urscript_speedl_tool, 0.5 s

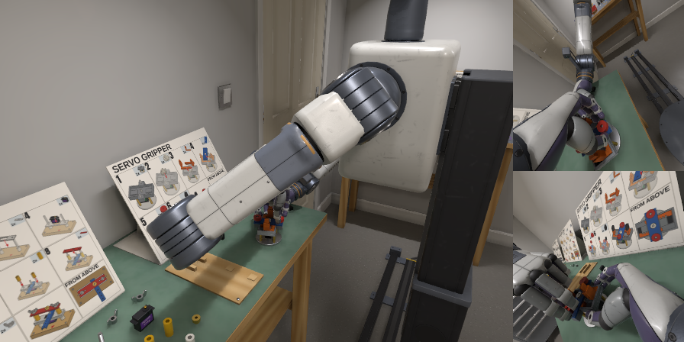R 37 544 906, -15 26 -95, -99 1 16, 47, tips 15 15 124, 24 77 125, 6 77 125, -10 43 56, -22 42 51. L 63 511 854, 0 100 -1, -32 -1 -95, 27, tips 15 -26 124, 24 -68 125, 6 -68 125, -10 -41 66, -21 -39 59. Base. Camera 596, 0 39 92, 100 1 0

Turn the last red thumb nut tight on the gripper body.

speedl(in_tool([0.000, 0.000, 0.000, 0.00, 0.00, 0.00]), a=5) # right
rq_move(170) # right
set_thumb([0.000, 0.000, 0.000]) # right
set_index([0.000, 0.000, 0.000]) # right
set_middle([0.000, 0.000, 0.000]) # right
set_ring([0.000, 0.000, 0.000]) # right
set_little([0.000, 0.000, 0.000]) # right
speedl(in_tool([0.001, 0.001, -0.002, -0.01, -0.01, -1.86]), a=5) # left
rq_move(183) # left
set_thumb([0.000, 0.000, 0.000]) # left
set_index([0.000, 0.000, 0.000]) # left
set_middle([0.000, 0.000, 0.000]) # left
set_ring([0.000, 0.000, 0.000]) # left
set_little([0.000, 0.000, 0.000]) # left
set_base([0.000, 0.000, 0.000])
